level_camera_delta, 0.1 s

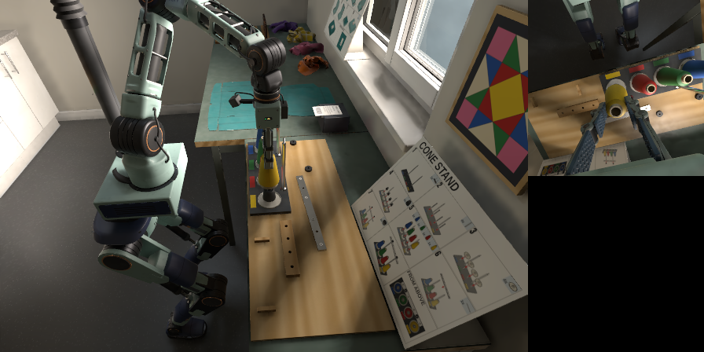R -6 521 652, -1 100 0, -6 0 100, 40. Base. Camera 727, -2 67 74, 100 3 0

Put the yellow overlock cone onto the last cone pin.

R500530500500500500490 B500500500
